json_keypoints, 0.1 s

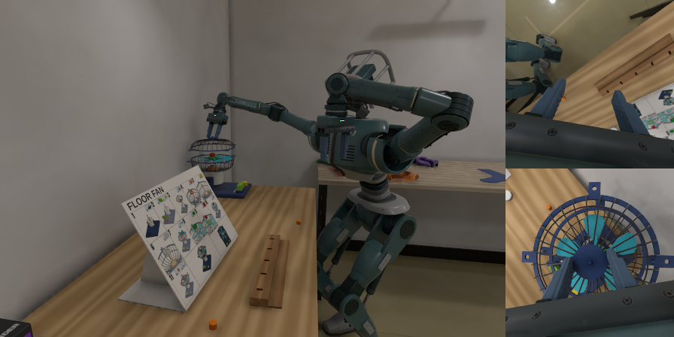R 552 -512 304, 36 22 -91, 51 -86 -1, 49. L 369 301 331, 1 -1 -100, 99 16 0, 68. Base. Camera 914 1059 507, -34 -91 -23, -94 35 0
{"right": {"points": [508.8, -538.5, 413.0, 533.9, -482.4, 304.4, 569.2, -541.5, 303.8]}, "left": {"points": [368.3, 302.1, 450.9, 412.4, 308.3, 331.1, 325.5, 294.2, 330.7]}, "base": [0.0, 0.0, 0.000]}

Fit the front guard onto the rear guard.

{"right": {"points": [512.4, -540.3, 390.1, 543.1, -490.2, 281.3, 570.2, -542.5, 280.9]}, "left": {"points": [368.2, 302.0, 451.0, 412.3, 308.2, 331.2, 325.4, 294.1, 330.8]}}
